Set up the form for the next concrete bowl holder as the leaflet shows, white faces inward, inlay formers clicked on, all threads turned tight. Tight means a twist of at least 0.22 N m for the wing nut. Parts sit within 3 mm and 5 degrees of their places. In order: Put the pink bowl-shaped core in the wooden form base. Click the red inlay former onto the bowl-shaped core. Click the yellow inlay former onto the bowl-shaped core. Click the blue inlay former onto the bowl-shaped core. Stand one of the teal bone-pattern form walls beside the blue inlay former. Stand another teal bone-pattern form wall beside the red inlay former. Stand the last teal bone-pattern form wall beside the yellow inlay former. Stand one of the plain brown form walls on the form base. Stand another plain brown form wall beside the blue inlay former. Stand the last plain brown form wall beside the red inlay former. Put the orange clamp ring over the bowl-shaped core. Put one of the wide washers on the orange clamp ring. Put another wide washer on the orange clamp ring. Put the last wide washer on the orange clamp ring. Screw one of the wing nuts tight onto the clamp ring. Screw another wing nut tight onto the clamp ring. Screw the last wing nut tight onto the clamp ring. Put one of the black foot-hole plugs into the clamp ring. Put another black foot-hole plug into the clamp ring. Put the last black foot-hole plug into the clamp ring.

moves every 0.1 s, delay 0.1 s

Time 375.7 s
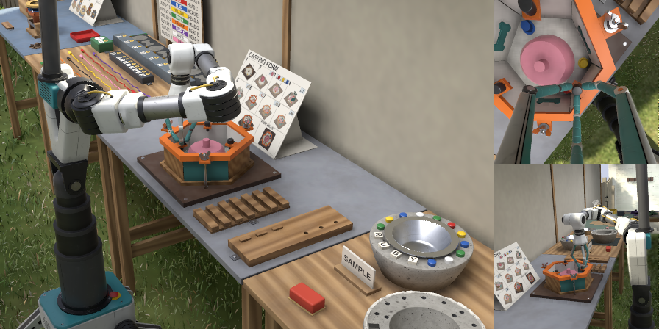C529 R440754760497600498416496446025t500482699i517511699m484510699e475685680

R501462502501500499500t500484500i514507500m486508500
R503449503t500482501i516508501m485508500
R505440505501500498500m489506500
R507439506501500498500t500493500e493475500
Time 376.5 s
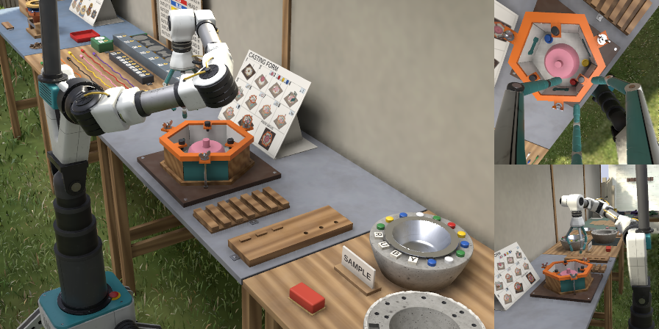C529 R444727763500600500416500446070t500458699i536521700m465521699e472674681

hold
hold
hold
hold
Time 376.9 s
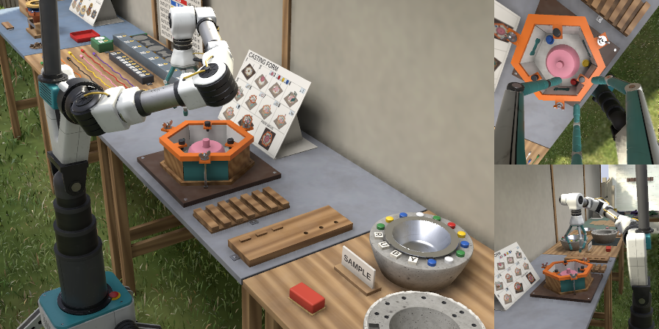C529 R445726763500600500416500446070t500458699i536521700m465521699e472673681

hold
hold
hold
hold
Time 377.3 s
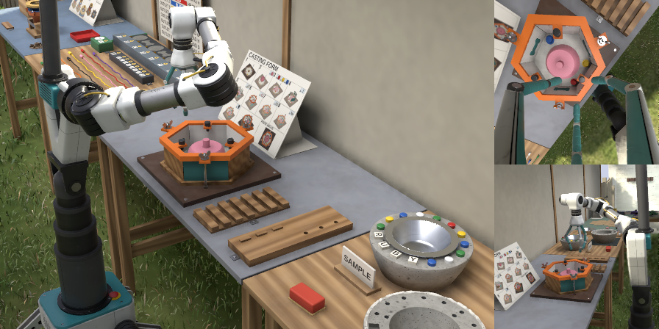C529 R445726763500600500416500446070t500458699i536521700m465521699e472673681

hold
hold
hold
hold
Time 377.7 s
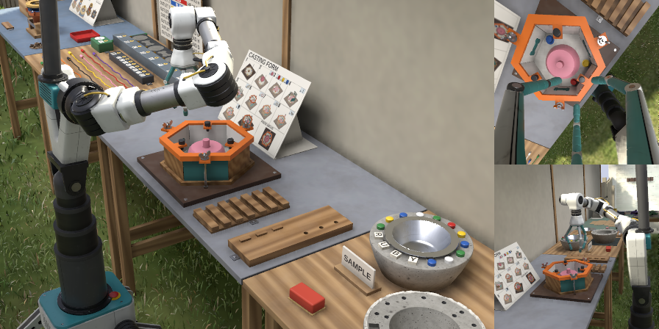C529 R445726763500600500416500446070t500458699i536521700m465521699e472673681

done
